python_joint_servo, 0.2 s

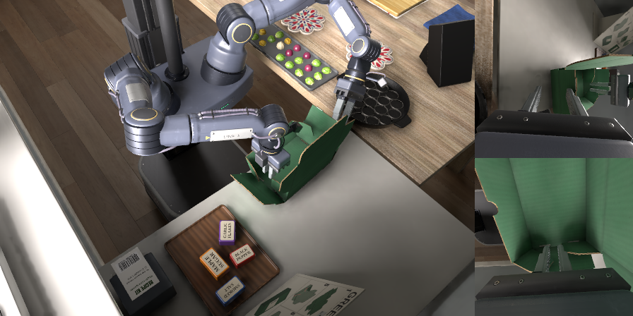R joints 9 67 58 85 -71 81 -28, 504 -13 60, 2 0 -100, 100 4 2, 16. L joints 72 61 81 97 -46 55 13, 511 265 100, 32 -62 -71, -7 -77 64, 50. Torso joints 431. Base. Camera 957 -467 1034, -46 34 -82, 61 79 -1
right.servo_j([0.161, 1.166, 1.019, 1.479, -1.241, 1.414, -0.483])
right.gripper.move(0.016)
left.servo_j([1.260, 1.056, 1.418, 1.697, -0.806, 0.952, 0.227])
left.gripper.move(0.050)
torso.move(0.431)
base.move(0.000, 0.000, 0.000)

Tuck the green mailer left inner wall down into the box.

right.servo_j([0.159, 1.174, 1.017, 1.466, -1.229, 1.425, -0.494])
right.gripper.move(0.012)
left.servo_j([1.258, 1.050, 1.417, 1.710, -0.810, 0.934, 0.238])
